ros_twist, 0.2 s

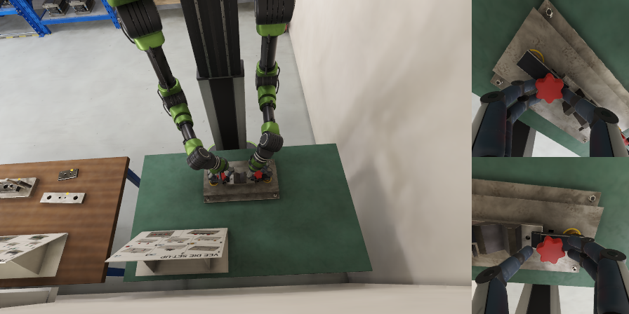R 412 -22 965, 0 -1 -100, 18 -98 1, 53, tips 0 -36 146, 12 35 146, -12 34 146. L 407 151 963, -2 -1 -100, 59 -80 -1, 32, tips 0 25 144, 12 -28 146, -12 -21 145. Base. Camera 868 90 1997, -48 -3 -88, 4 100 -6

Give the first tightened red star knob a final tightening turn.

right_twist: {linear: {x: 0.005, y: -0.027, z: 0.140}, angular: {x: 0.06, y: -0.14, z: 0.04}}
right_gripper: {position: 0.053}
right_thumb: {thumb_x: 0.000, thumb_y: 0.000, thumb_z: 0.000}
right_index: {index_x: 0.000, index_y: 0.000, index_z: 0.000}
right_middle: {middle_x: 0.000, middle_y: 0.005, middle_z: 0.000}
left_twist: {linear: {x: 0.021, y: 0.015, z: 0.008}, angular: {x: 0.04, y: -0.06, z: -0.14}}
left_gripper: {position: 0.030}
left_thumb: {thumb_x: 0.000, thumb_y: 0.039, thumb_z: 0.012}
left_index: {index_x: 0.000, index_y: -0.040, index_z: 0.008}
left_middle: {middle_x: 0.000, middle_y: -0.020, middle_z: 0.007}
cmd_vel: {linear: {x: 0.000, y: 0.000}, angular: {z: 0.00}}
